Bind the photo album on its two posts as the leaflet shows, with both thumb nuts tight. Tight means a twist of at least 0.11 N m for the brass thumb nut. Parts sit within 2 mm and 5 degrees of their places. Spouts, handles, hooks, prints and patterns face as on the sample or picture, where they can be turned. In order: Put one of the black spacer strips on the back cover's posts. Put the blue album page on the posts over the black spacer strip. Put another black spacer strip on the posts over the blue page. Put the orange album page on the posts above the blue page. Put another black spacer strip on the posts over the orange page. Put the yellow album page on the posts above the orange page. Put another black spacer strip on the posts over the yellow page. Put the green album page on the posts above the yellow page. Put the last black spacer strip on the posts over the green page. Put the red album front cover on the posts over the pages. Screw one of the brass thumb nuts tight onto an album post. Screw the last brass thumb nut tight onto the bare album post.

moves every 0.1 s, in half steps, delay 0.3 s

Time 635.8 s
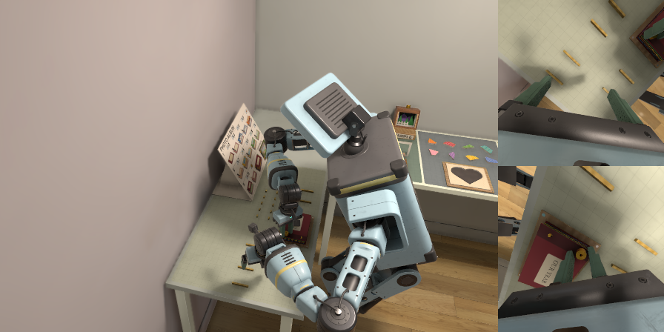C538 R536796514500600500425500434027e527732591 L507779464491594533597500525106e553730380

R500500500500392500500
R500500500500392500500
R500500500500392500500e498480497
R500500500500392500500
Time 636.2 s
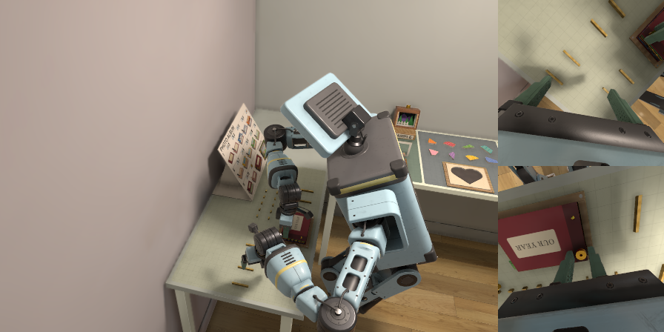C538 R536796514500600500497500400027e527729590 L507779464491594533597500525106e553730380

R500500500501392502500
R499500498498392501500
R500500500500392500500
R500500500500398500500
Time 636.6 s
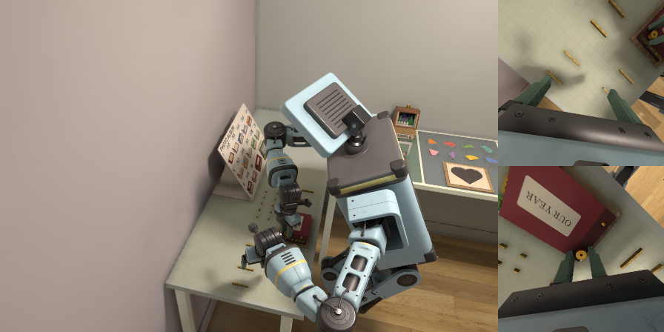C538 R536796514500600500570500429027e526725590 L507779464491594533597500525106e553730380

R500500500500436500500
hold
hold
hold
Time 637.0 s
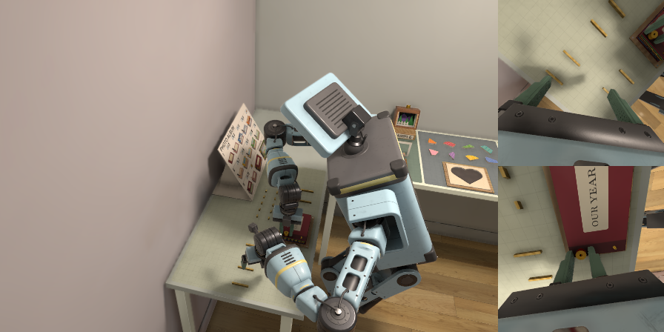C538 R536796514500600499600500496027e526724589 L507779464491594533597500525106e553730380

R500500500500516500485
R500502500500536500500
R500502500500568500500e500502500
R500502500500596500500
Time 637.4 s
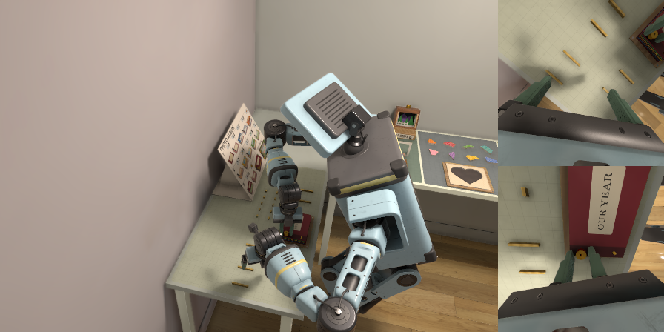C538 R536796514500600500600500499026e526724589 L507779464491594533597500525106e553730380

R500502500500608500500
R500502500500610500500
R500502500500610500500
R500502500500610500500
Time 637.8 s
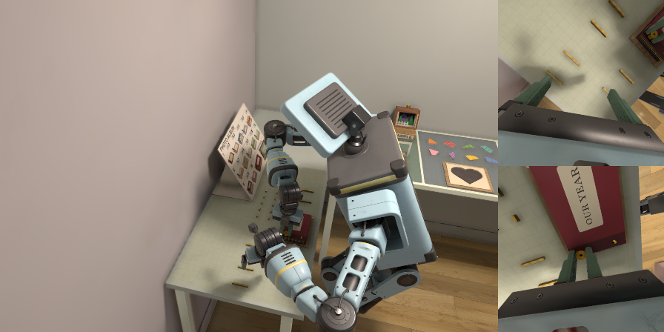C538 R536796514500600500583500445018e526725590 L507779464491594533597500525106e553730380

R500502500499610498500
R500502500499610498500
R500502500500612500500e501512502
R500502500500612500500
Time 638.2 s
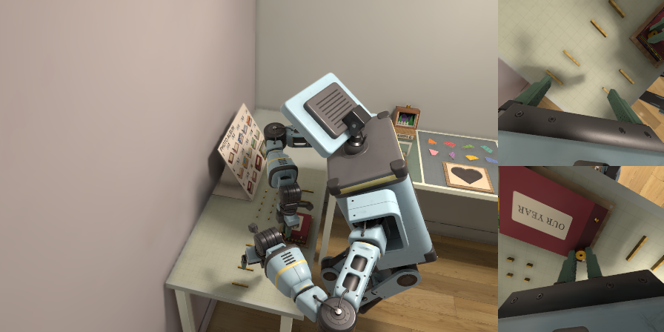C538 R536796514500600500516500401018e527729590 L507779464491594533597500525106e553730380

R500502500500610500500
R500502500500610500500
R500502500500612500500
R501502502500612500500
